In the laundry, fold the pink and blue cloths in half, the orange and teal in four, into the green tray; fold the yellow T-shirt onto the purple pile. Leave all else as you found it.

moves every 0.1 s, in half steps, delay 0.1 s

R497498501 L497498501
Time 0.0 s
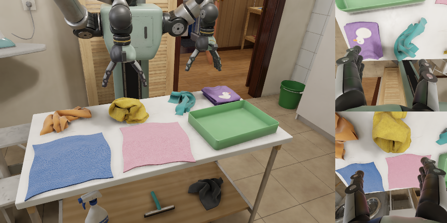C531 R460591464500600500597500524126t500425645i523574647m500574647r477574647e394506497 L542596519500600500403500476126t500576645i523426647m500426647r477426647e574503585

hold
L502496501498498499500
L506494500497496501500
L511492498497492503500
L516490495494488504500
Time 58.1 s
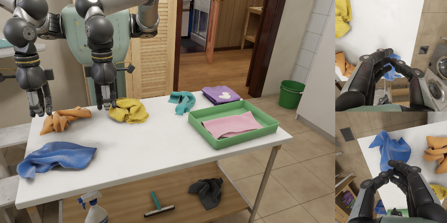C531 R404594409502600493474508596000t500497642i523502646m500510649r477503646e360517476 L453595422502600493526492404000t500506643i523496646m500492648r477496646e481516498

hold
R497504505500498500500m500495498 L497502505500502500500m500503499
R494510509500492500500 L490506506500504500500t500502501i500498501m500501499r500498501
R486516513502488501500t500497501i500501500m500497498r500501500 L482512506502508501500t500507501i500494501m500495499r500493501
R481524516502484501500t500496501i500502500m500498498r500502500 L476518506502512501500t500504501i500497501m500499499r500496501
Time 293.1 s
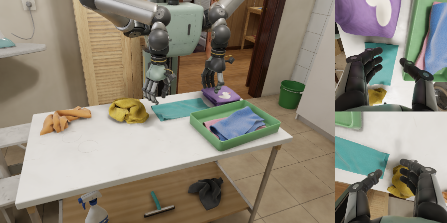C531 R492611472501600500428501431040t500470645i523528647m500528647r477528647e428522503 L553613501500600501540501409039t500529645i523472647m500472647r477472647e592508561

hold
hold
R497494501499508502500 L496498503500508500500e487496500
R492490498499516502500 L487498502500516500500t500501500i500499500m500499500
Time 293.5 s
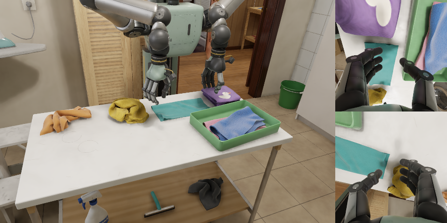C531 R492611472500600500427500431040t500470645i523528647m500528647r477528647e428522503 L553613501500600501540501408039t500529645i523472647m500472647r477472647e592508561

R488486493500522500500 L478498502500524500500
R484484491500528500500e495492504 L474500502498532499500t500502500r500499500
R485482490500530500500e500484509 L474500502498534499500
R485482490500530500500e503480511 L475502500499534502500i500499500m500499500
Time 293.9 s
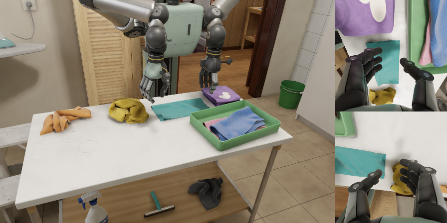C531 R489608470500600500416500446040t500470645i523528647m500528647r477528647e426521504 L548613501501600500520500402041t500530645i523471647m500471647r477472647e587506561

R485482490499532502500e501486507 L475502500499534502500r500499500
R488482489499532502500e498496504 L474502502500534500500i500499500
R486482488500532500500e497500501 L474504502500536500500
R485482490500530500500 L475504500500534500500t500501500i500499500m500499500r500499500
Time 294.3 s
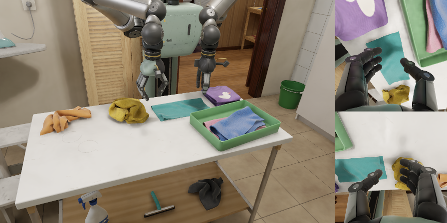C531 R486604467500600500405500468040t500470645i523528647m500528647r477528647e426518506 L542614501500600501494501400043t500531645i523471647m500471647r477471647e582506559

R488482489498530499500 L475502500499534502500
R488484489499532502500e504492505 L474504502499534502500i500499500m500499500r500499500
R488482489499532502500e506488506 L474506502498534499500t500501500
R490482490500530500500e505494503 L477506501498534499500t500501500i500499500m500499500r500499500
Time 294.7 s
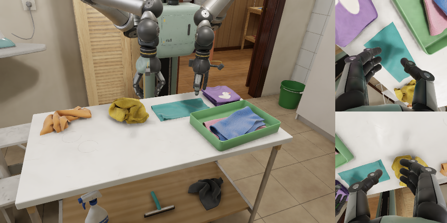C531 R483601464500600500401500489040t500470645i523528647m500528647r477528647e425517507 L537615501500600501471501404044t500531645i523470647m500470647r477470647e577505558

R488482489500532500500e507490504 L475506500499534502500
R489482487499532502500e510484507 L475506500499534502500t500501500i500499500m500499500r500499500
R489482487499532502500e510488503 L472508501500534500500t500501500r500499500e480510487
R490480485500534500500e507494499 L470512500500534500500t500502500i500499500m500499500r500499500e484520483
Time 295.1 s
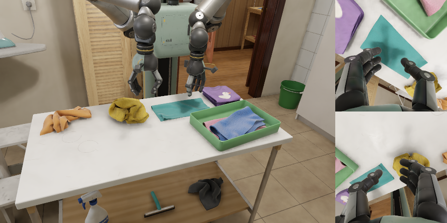C531 R480597461500600500401500516040t500470645i523528647m500528647r477528647e425515509 L531617500500600500444500417045t500532645i523469647m500469647r477469647e571506557

R489478483500536500500e507496499 L469516499500534500500i500499500r500499500e486524479
R489478483499534502500e512492502 L469518499500536500500i500499500m500499500r500499500e488526480
R490480485499534502500e512492502 L472518501497534501500i500499500r500499500e488528480
R491482486500534500500e512496499 L474520502497534501500t500501500i500499500m500499500r500499500e490528481
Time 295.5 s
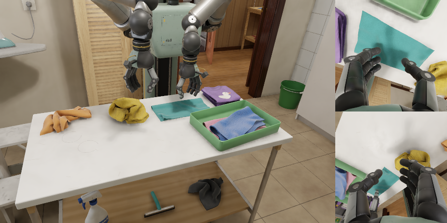C531 R477593456500600500409500541040t500470645i523528647m500528647r477528647e427513510 L524621499500600501424501435048t500534645i523468647m500468647r477468647e568510553

R494486490498534499500e511492501 L481522501500534500500i500499500m500499500r500499500e491528479
R497490494499534502500e512488504 L487522500500532500500e494528481
R496492498499534502500e511494501 L492524502500524500500e498528483
R500494500500532500500e505502498 L498526504500512500500e501528485
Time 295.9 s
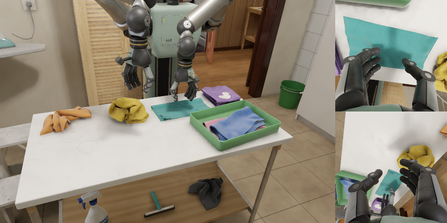C531 R476591454500600500423500564040t500470645i523528647m500528647r477528647e428511510 L519626499500600501410501456049t500534645i523468647m500468647r477468647e566516550

R501498503500530500500 L501528503e507530483
R501500503500528500500 L501530503
R501498503500524500500 L502526501
R501498503500518500500 L501518503
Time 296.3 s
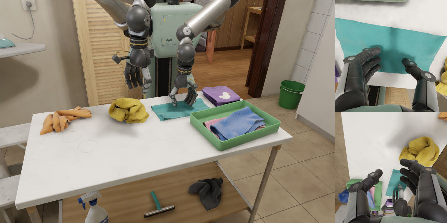C531 R476591454500600500440500580040t500470645i523528647m500528647r477528647e428511510 L519633499500600501409501459049t500534645i523468647m500468647r477468647e567521546

L501508503
hold
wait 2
L501502503
L501506503
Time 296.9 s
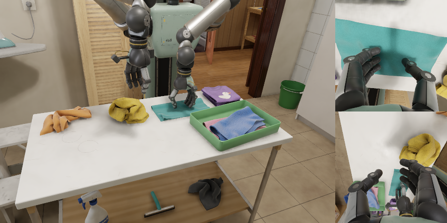C531 R476591454500600501444500583040t500470645i523528647m500528647r477528647e428512510 L519634499500600501409501459049t500534645i523468647m500468647r477468647e567523546

L501506503
L503504504e506514494
L503502504e507514495
hold
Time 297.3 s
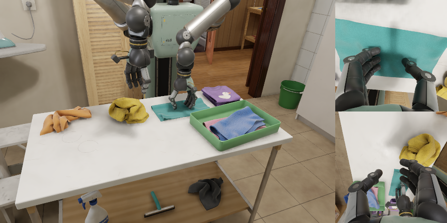C531 R476591454500600501444500583040t500470645i523528647m500528647r477528647e428512510 L519636499500600501409501459049t500534645i523468647m500468647r477468647e568524545

hold
hold
L499500502
hold
L501502503
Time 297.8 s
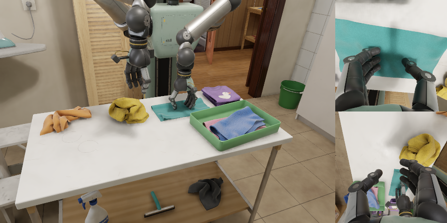C531 R476591454500600501444500583040t500470645i523528647m500528647r477528647e428512510 L519636499500600501409501459049t500534645i523468647m500468647r477468647e568525545

hold
hold
hold
L501500503
hold
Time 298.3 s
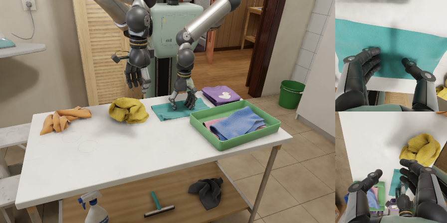C531 R476591454500600501444500583040t500470645i523528647m500528647r477528647e428512510 L519637499500600501409501459049t500534645i523468647m500468647r477468647e568525545

L501502503
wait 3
L501500503
hold
L501502503
hold
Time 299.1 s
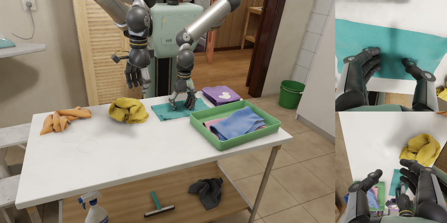C531 R476591454500600501444500583040t500470645i523528647m500528647r477528647e428512510 L519637499500600501409501459049t500534645i523467646m500467647r477468647e568526544

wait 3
Lt500499500
Lt500498500i500501500m500502500r500502500
Lt500497499m500501500
Lt500492498i500504499m500504499r500504499
L501502503t500487497i500507499m500507499r500507499
Lt500488497i500507499m500507499r500507499
